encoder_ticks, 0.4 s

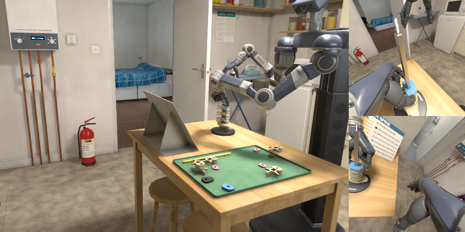R joints 101 60 -56 117 73 -95 0, 352 -422 1038, 0 0 -100, 100 0 0, 96, tips 15 -12 123, 21 106 124, 4 106 125, -13 107 122, -28 104 102. L joints -18 55 -32 53 69 -82 -22, 426 -201 925, -48 -13 -87, -22 97 -2, 29, tips 15 -16 124, 15 -74 125, 6 -45 63, -10 -42 56, -22 -42 51. Torso joints 582. Base. Camera 822 1497 1275, -5 -97 -25, -100 5 1
3196,2733,1415,3383,2876,972,2053,96,15,-12,123,21,106,124,4,106,125,-13,107,122,-28,104,102,1842,2673,1684,2654,2831,1120,1798,29,15,-16,124,15,-74,125,6,-45,63,-10,-42,56,-22,-42,51,582,0,0,2048

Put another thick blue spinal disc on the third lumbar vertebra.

3196,2732,1414,3383,2875,972,2053,96,15,-12,123,21,106,124,4,106,125,-13,107,122,-28,104,102,1850,2675,1663,2651,2845,1129,1797,28,15,-15,124,15,-75,125,6,-45,63,-10,-42,56,-21,-41,52,582,0,0,2048
